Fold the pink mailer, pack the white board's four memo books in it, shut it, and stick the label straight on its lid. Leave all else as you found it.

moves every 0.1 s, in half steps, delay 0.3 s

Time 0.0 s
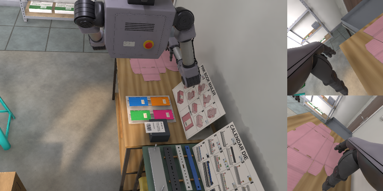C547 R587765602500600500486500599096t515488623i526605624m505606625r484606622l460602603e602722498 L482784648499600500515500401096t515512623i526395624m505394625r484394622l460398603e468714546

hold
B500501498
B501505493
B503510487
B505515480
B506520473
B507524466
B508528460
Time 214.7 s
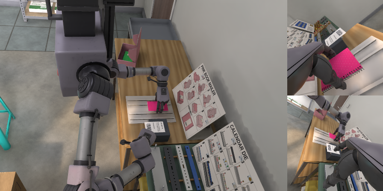C547 R538757409505599514533486593065t515492624i525600626m505543574r489540566l473538559e483693319 L563787497501600500487500599078t515501626i525408625m505408625r488458556l472461551e485739517

L372488530500504503500
L381490528500504503500
L383492529
L393494529498502501500
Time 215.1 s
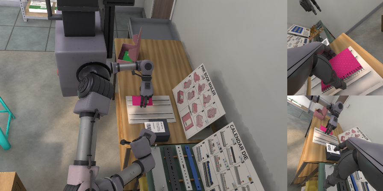C547 R538757409505599514533486593065t515492624i525600626m505543574r489540566l473538559e483693319 L534783504501600500490500600078t515501626i525408625m505408625r488458556l472461551e454741527

L408496528498504501500
L427496526
L441498525
L456500531500498500500
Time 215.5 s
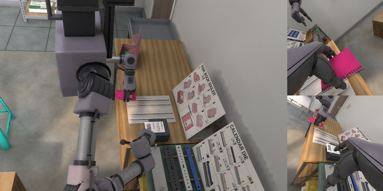C547 R538757409505599514533486593065t515492624i525600626m505543574r489540566l473538559e483693319 L509781510500600500492500600078t515501626i525408625m505408625r488458556l472461551e431731541

L467500543500496500500
L473500561500494500500
L477500575500492500500
L481502590500490500500
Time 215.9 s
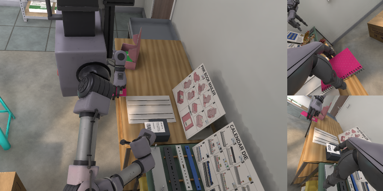C547 R538757409505599514533486593065t515492624i525600626m505543574r489540566l473538559e483693319 L498780515500600500493500600078t515501626i525408625m505408625r488458556l472461551e423723550

L484502601500486500500
L488500613500484500500
L490500621501482502500
L493502626503480500500
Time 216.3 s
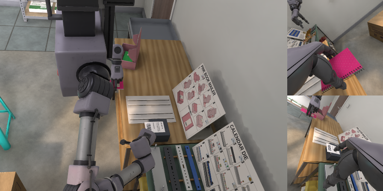C547 R538757409505599514533486593065t515492624i525600626m505543574r489540566l473538559e483693319 L493780531500600500487500599078t515501626i525408625m505408625r488458556l472461551e420706566

L498502625502478499500
L500502631502476499500
L502500627502476499500
L504500623500474500500
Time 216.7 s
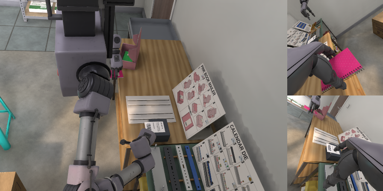C547 R538757409505599514533486593065t515492624i525600626m505543574r489540566l473538559e483693319 L491780560500600500471500596078t515501626i525408625m505408625r488458556l472461551e426683582

L506502616500474500500
L509502607502474499500
L513502599503472500500
L521504597501468502500
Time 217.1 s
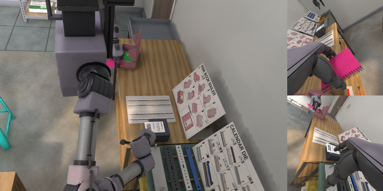C547 R538757409505599514533486593065t515492624i525600626m505543574r489540566l473538559e483693319 L491780588500600499454501589078t515501626i525408625m505408625r488458556l472461551e428686582

L532504591500462500500
L542504578500456500500
L549504568500450503500
L553508550498446501500
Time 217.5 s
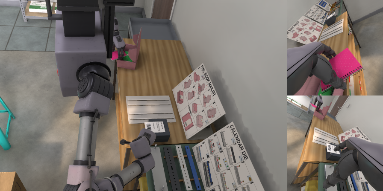C547 R538757409505599513533486593065t515492624i525600626m505543574r489540566l473538559e483693319 L494780610501600500435500576078t515501626i525408625m505408625r488458556l472461551e436698579

L557510535500444500500
L559516521502442499500
L560516512500442497500
L538512501499464496500
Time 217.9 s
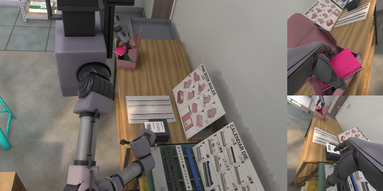C547 R538757409505599513533486593065t515492624i525600626m505543574r489540566l473538559e483693319 L503781623500600499414501550078t515501626i525408625m505408625r488458556l472461551e445702579

L518506497500486497500
hold
hold
hold
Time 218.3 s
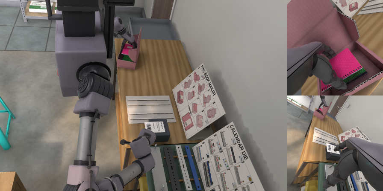C547 R538757409505599513533486593065t515492624i525600626m505543574r489540566l473538559e483693319 L514783627502600500401502514078t515501626i525408625m505408625r488458556l472461551e445705577

hold
L500502497
L502502496
hold
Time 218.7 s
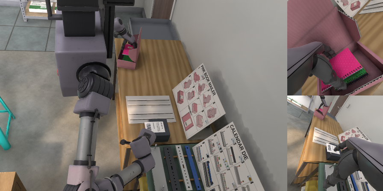C547 R538757409505599513533486593065t515492624i525600626m505543574r489540566l473538559e483693319 L514783627502600500401502514078t515501626i525408625m505408625r488458556l472461551e445705577

hold
hold
L500518500500500503500
L501536502
L503540498
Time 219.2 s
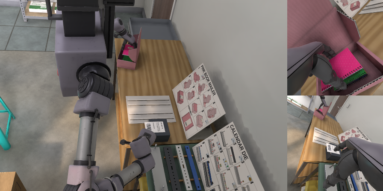C547 R538757409505599513533486593065t515492624i525600626m505543574r489540566l473538559e483693319 L514784627502600500401502514078t515501626i525408625m505408625r488458556l472461551e445706577

L502536499501500502500
L500530503t500484501i500507500r500499500l500499500
L501524502
L502520499
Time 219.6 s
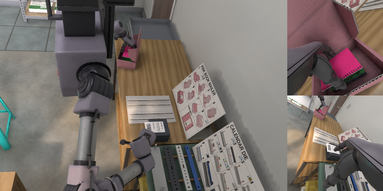C547 R538757409505599513533486593065t515492624i525600626m505543574r489540566l473538559e483693319 L515791626501600500401501514078t515501626i525408625m505408625r488458556l472461551e452711574

L499518498t500489501i500506500m500506500
Lt500496500i500502500m500502500
Lt501500500i500499500m500499500
L501500502t500500501
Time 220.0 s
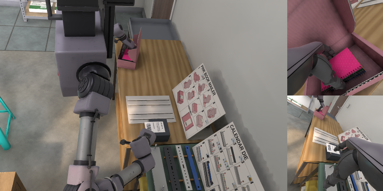C547 R538757409505599513533486593065t515492624i525600626m505543574r489540566l473538559e483693319 L515796627500600500401500514078t515501625i525408625m505408625r488457556l472460551e456712573

Lt500500501i500499500m500499500
Lt500500501i500499500m500499500
Lt500501500i500497500m500497500
Li500498500
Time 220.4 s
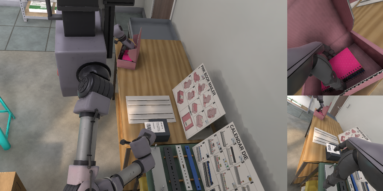C547 R538757409505599513533486593065t515492624i525600626m505543574r489540566l473538559e483693319 L515797627500600500401500514082t515504625i525407625m505407625r488457556l472460551e457713573

Lm500499500
Lt500499500
hold
Lt500498500m500499500
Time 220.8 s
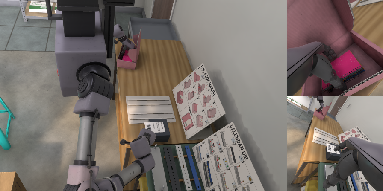C547 R538757409505599513533486593065t515492624i525600626m505543574r489540566l473538559e483693319 L515797627500600500401500514085t514505625i525404625m505404625r488457556l472460551e457713572

Lt500498500
Lt500498500
hold
L500498503
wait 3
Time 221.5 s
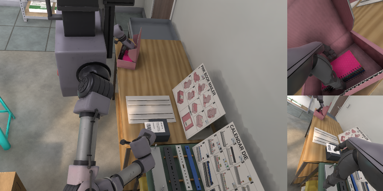C547 R538757409505599513533486593065t515492624i525600626m505543574r489540566l473538559e483693319 L515797627500600500401500514082t515501625i525404625m505404625r488457556l472460551e457713573

Lt500499500i500501500m500501500
Lt500503500i500496500m500497500r500501501l500501501
Lt500507499i501493500m500492500r500501505l500501504
Lt500507499i500495501r500501505l500501504
Lt500505499m500494500r500501505l500501505
Li500499500r500501505l500501504
Lm500498499r500501504l500501504
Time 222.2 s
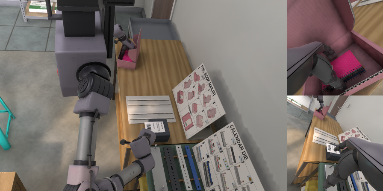C547 R538757409505599513533486593065t515492624i525600626m505543574r489540566l473538559e483693319 L515797627500600500401500514089t515505625i525400625m505401626r488458558l472461553e457713573

Lt501503499r500501503
hold
Lt501503499
Lt501503499
